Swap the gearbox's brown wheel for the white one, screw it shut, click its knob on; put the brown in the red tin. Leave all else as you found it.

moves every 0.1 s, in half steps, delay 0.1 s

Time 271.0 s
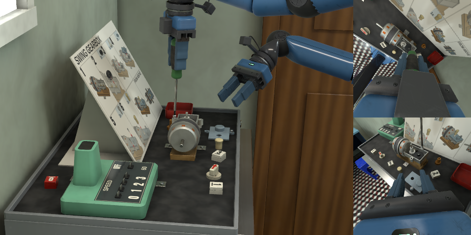C521 R540631618436554446435500576042e651607619 L507604606497600502451497587030e573551558

L501510498500398496500
L501508498500416496500
L501508498499450497500
hold
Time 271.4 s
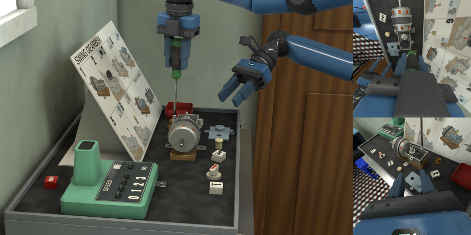C521 R540631618436554446435500576042e651607619 L507604605497600501404497529030e573550558

hold
hold
L501498498501504498500
L500490500501510498500
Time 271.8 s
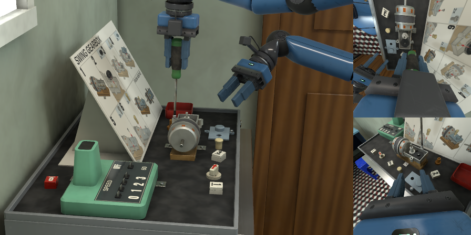C521 R540631618436554446435500576042e651607619 L507604606498600501402497522030e573549558

L499488502498522499500
L500492500497538501500
L502496501499566502500
L502498501499592502500
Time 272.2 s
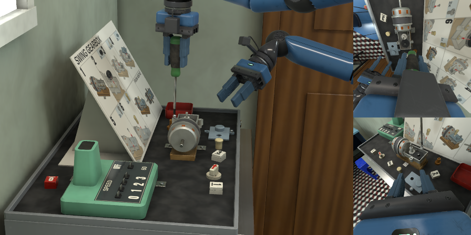C521 R540631619436554446435500576042e651607619 L506603606498600501408498539030e572548558

L500498500497608501500
L500498500497614501500
L500500500497614501500
L503500499497614501500
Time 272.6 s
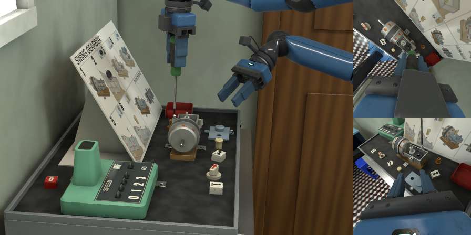C521 R540631619436554446435500576042e651607619 L506603606498600501463498593030e572548558

L503498499497616501500
L502498501497616501500
L502498501497614501500
L503498499499616502500
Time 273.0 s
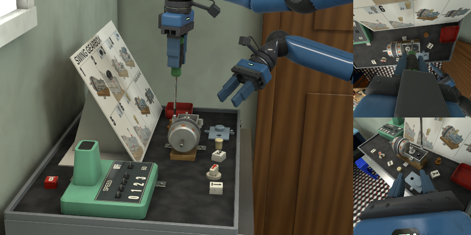C521 R540631619436554446435500576042e651607619 L506603606498600501549500587030e572548558

L501500498499616502500
L498500499497614501500
L500500500497614501500
L503498499497616501500
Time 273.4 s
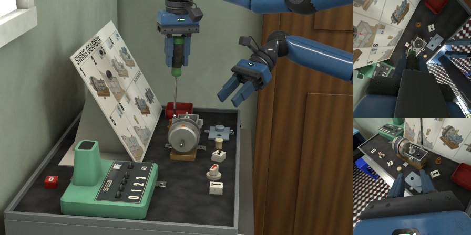C521 R540631618436554446435500576042e651607619 L507603606498600501598501517030e572549558

L503498499497616501500
L500498500499616502500
L500498500499616502500
L501500498499614502500
